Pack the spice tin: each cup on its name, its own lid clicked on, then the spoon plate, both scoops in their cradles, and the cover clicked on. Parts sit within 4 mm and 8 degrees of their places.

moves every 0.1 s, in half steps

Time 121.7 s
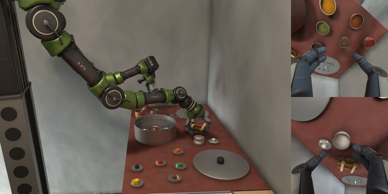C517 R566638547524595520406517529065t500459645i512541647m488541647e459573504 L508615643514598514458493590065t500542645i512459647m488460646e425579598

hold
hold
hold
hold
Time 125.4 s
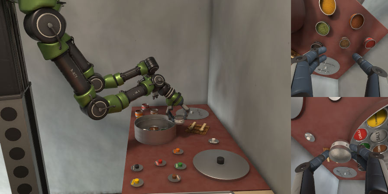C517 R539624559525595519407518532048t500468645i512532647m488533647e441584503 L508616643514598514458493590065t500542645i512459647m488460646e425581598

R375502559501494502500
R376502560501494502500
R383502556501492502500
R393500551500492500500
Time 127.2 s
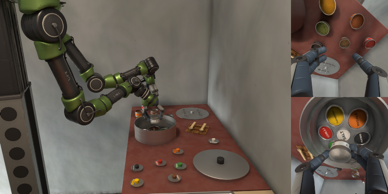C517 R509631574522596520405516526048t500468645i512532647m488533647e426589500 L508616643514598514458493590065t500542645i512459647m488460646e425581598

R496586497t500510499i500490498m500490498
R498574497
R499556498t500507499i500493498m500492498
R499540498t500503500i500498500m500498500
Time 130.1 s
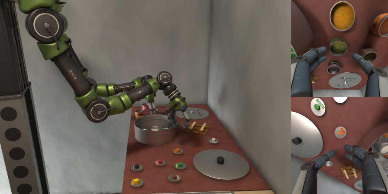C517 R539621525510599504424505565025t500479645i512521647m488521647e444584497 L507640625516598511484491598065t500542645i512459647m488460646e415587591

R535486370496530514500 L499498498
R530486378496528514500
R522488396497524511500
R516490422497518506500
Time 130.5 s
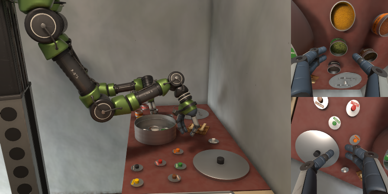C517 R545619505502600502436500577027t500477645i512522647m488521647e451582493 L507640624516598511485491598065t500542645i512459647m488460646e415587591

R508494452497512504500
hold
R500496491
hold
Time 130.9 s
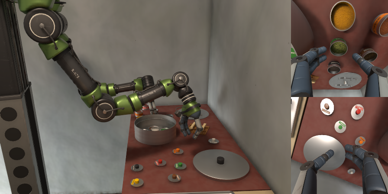C517 R546619499501600501440500580028t500477645i512522647m488521647e453581491 L507640624516598511485491598065t500542645i512459647m488460646e415587591

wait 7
R498498501
hold
hold
L498506501
L498518501t500496500i500504500m500504500
L498532501t500495500i500505500m500505500
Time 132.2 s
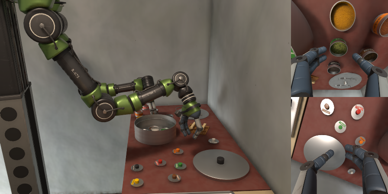C517 R546619499501600501440500580028t500477645i512522647m488521647e453581491 L507641625516598511484491598064t500541645i512460647m488460646e415587591

L498544501t500495500i500505500m500505500
L496542500t500495500i500505500m500505500
L497536499t500495500i500505500m500505500
L497520499t500495500i500505500m500505500
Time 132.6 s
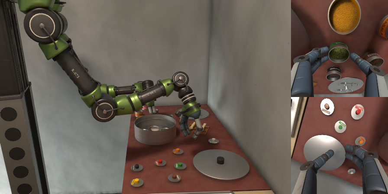C517 R546619499501600501440500580028t500477645i512522647m488521647e453581491 L507647625516598511485491598051t500535645i512466647m488466647e415586591

Lt500495500i500505500m500505500
Lt500499500i500501500m500501500
Lt500495499i500503499m500503499
R498500501 Lt500491498i500506499m500506499
Lt500488497i500508498m500508498
L498500501m500508499
R497498499 Li500509499m500509499
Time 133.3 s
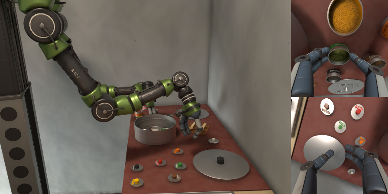C517 R546619499501600500440500580028t500477645i512522647m488521647e453581491 L507649625516598511485491598047t500532645i512468646m488468646e416586591

hold
hold
L497488499
L497474499500498500500
L498446501500494500500
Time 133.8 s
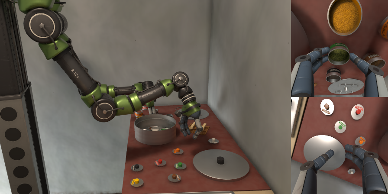C517 R546619499501600501440500580028t500477645i512522647m488521647e453581491 L507647625516598511484491598047t500532645i512468647m488468647e415586591

L500418500500490500500
L505394493500486500500
L514384483500484500500
L533398461500486500500
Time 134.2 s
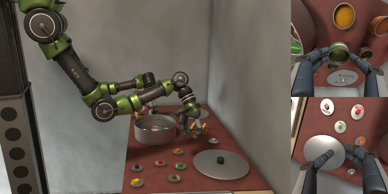C517 R546619499501600500440500580028t500477645i512522647m488521647e453581491 L508633624515598512478491597047t500532645i512468647m488468647e418586590

L552422437
L568452412
L570476397500500500500
L560492386
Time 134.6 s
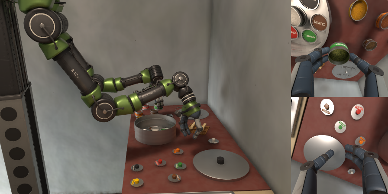C517 R546619499501600500440500580028t500477645i512522647m488521647e453581491 L518623612515598513474491596047t500532645i512468647m488468647e428581587

L546500381500502500500
L526502382
L512502390499504498500
L503502416
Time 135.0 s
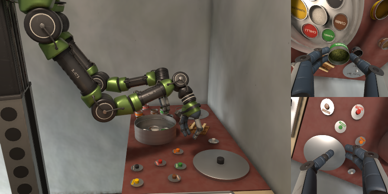C517 R546619499501600500440500580028t500477645i512522647m488521647e453581491 L524623593515598513475491596047t500532645i512468647m488468647e434576580

L499500441497504499500
L499500469498502501500
hold
hold
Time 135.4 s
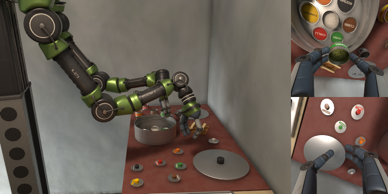C517 R546619499501600501440500580028t500477645i512522647m488521647e453581491 L524624585515598512477491597047t500532645i512468647m488468647e435576577

L497498499
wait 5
L497498502
hold
hold
L497508502499500498500
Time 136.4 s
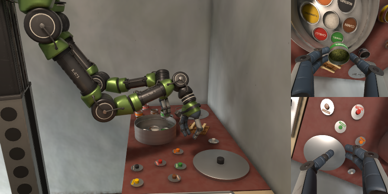C517 R546619499501600501440500580028t500477645i512522647m488521647e453581491 L524624585515598512477491597047t500532645i512468647m488468647e435576577

L497522502497500499500
L497548502
L497570502496500500500
L497584502497500499500
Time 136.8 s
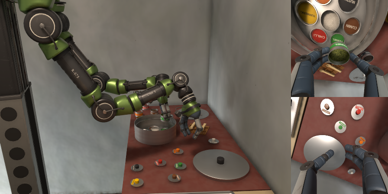C517 R546619499501600501440500580028t500477645i512522647m488521647e453581491 L524632586515598511477493597047t500532645i512468647m488468647e434576577

L497586502
L498574501
L498558501t500493499i500507499m500507499
L498542501t500498500i500502500m500502500
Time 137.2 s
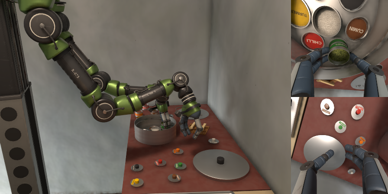C517 R546619499501600501440500580028t500477645i512522647m488521647e453581491 L524644586515598510477494597047t500532645i512468647m488468647e435575577

L497530499t500501500i500499500m500499500
Lt500502500i500498500m500498500
L497506499t500503500i500497500m500497500
Lt500504500i500496500m500496500
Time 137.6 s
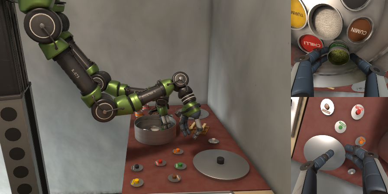C517 R546619499501600501440500580028t500477645i512522647m488521647e453581491 L524647585515598510477494597052t500535645i512465647m488465647e436575577

Lt500503500
Lm500498500
Lt500501500
L498490501
L498478501
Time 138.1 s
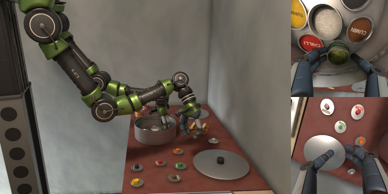C517 R546619499501600501440500580028t500477645i512522647m488521647e453581491 L524647585515598510477494597057t500537645i512463647m488463647e436575577

L497450504t500504501i500497500m500497500
L497416506
L490398526499498498500t500504500
L479400560497494499500
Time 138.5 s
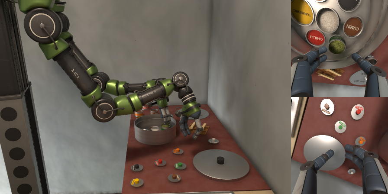C517 R546619499501600501440500580028t500477645i512522647m488521647e453581491 L524634587516598510476494597064t500541646i512460647m488460647e434577578

L467424596497486499500
L462454624498480501500
L458480638498478501500
L457494645498476501500
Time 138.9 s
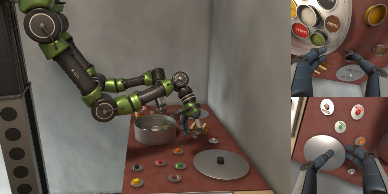C517 R546619499501600501440500580028t500477645i512522647m488521647e453581491 L518626607515598510467496594065t500542645i512460647m488460647e430580585

L456498646497476499500
L456498646499474498500
L455498644499474498500
L455498644499474498500
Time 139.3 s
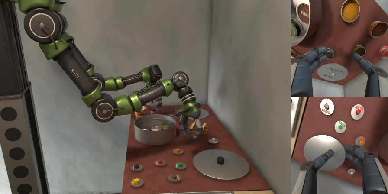C517 R546619499501600501440500580028t500477645i512522647m488521647e453581491 L511626631514598510453497588065t500542645i512460647m488460647e427581593

L456498646499476498500
L456498646499476498500
L456498646500476500500
L455498644500476500500
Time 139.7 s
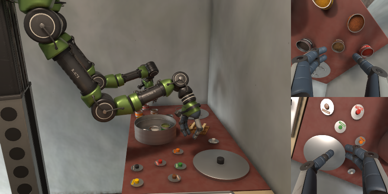C517 R546619499501600501440500580028t500477645i512522647m488521647e453581491 L504627654513599511442499581065t500542645i512460647m488460647e426580602

L456500643500476500500
L456504643499478498500
L459522631499480498500
L466550611501486497500
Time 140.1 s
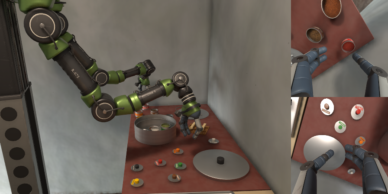C517 R546619499501600501440500580028t500477645i512522647m488521647e453581491 L498628677512599511432500574065t500542645i512460647m488460647e428577613

L474566576501490497500
L485566543
L492546518
hold
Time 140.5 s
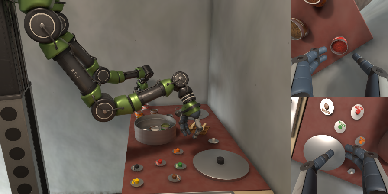C517 R546619499501600500440500580028t500477645i512522647m488521647e453581491 L495639685513598512430501571065t500542645i512460647m488460647e429574618

L497508499
hold
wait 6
L498498497
hold
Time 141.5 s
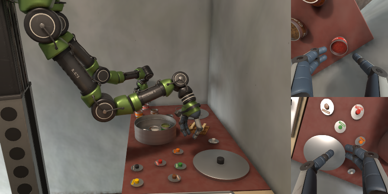C517 R546619499501600500440500580028t500477645i512522647m488521647e453581491 L495639685513598512430500571065t500542645i512460647m488460647e429574618

hold
L498506497
L499516494499500503500t500496500i500504500m500504500
L499530494t500495500i500505500m500505500
L499540494t500495500i500505500m500505500
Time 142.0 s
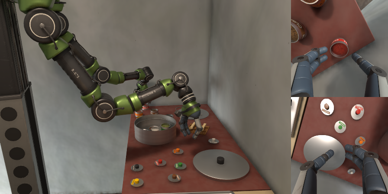C517 R546619499501600500440500580028t500477645i512522647m488521647e453581491 L495642685512599512430500571059t500539645i512463647m488463647e429574618

L498540497t500495500i500505500m500505500
L498534497t500495500i500505500m500505500
Lt500495500i500505500m500505500
Lt500495500i500506500m500506500
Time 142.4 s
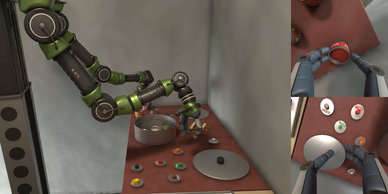C517 R546619499501600500440500580028t500477645i512522647m488521647e453581491 L495648684512599512430500571049t500534645i512468647m488467647e430573619

L497502499t500499500i500501500m500501500
Lt500495499i500504499m500504499
Lt500491498i500506498m500507498
Lt500488498i500509498m500510498
Lt500489498
hold
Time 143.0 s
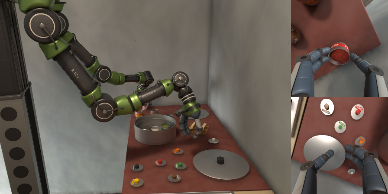C517 R546619499501600500440500580028t500477645i512522647m488521647e453581491 L495648684512599512430500571047t500533645i512469647m488468647e430573619

Lt500489498m500510498
hold
L499490498
L499478498
L500450496502502499500
L500416488502506499500
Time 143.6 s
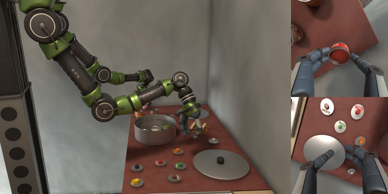C517 R546619499501600500440500580028t500477645i512522647m488521647e453581491 L495644684512599512430500572047t500533645i512470647m488468647e430573618

L504390470500512500500
L511380446500520500500
L519396416500528500500
L526424387500534500500
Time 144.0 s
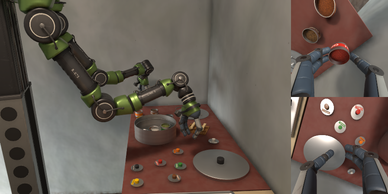C517 R546619499501600500440500580028t500477645i512522647m488521647e453581491 L498626675514598511439500579047t500533645i512470647m488468647e426577613

L532452368500538500500
L535476357500540500500
L535490354500542500500
L535498354498542501500
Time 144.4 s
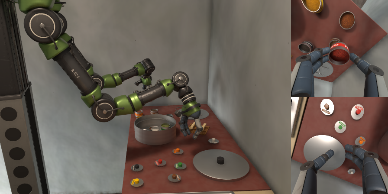C517 R546619499501600500440500580028t500477645i512522647m488521647e453581491 L504622653516598508458499591047t500533645i512470647m488468647e423582603

L536500356498544501500
L536500356498544501500
L536500356499544498500
L535500354499544498500
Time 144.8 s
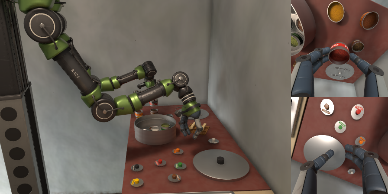C517 R546619499501600500440500580028t500477645i512522647m488521647e453581491 L510623629517599504482499598047t500533645i512470647m488468647e420584595

L535500354499544498500
L535500354499544498500
L534500355500544500500
L534500355500544500500
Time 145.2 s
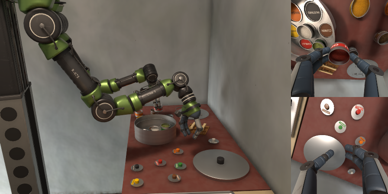C517 R546619499501600500440500580028t500477645i512522647m488521647e453581491 L516623605517598500507499600047t500533645i512470647m488468647e420585588

L536500356500544500500
L536500356497544499500
L536500359497542499500
L534500364497540499500
